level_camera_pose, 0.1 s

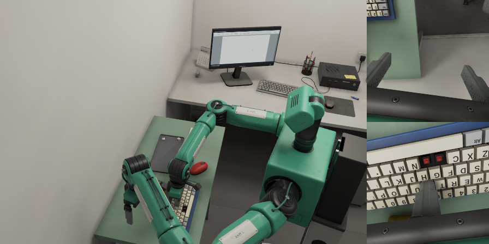R 23 1270 1113, 0 100 -1, -22 0 -97, 0. L -118 1044 882, 0 100 0, -43 0 -90, 110. Base. Camera 1317, 2 59 81, 100 -4 0
R506818528500600499478500403000 L471761470500600500457500410110 B500500500

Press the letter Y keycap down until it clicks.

R506820528500600499478499403000
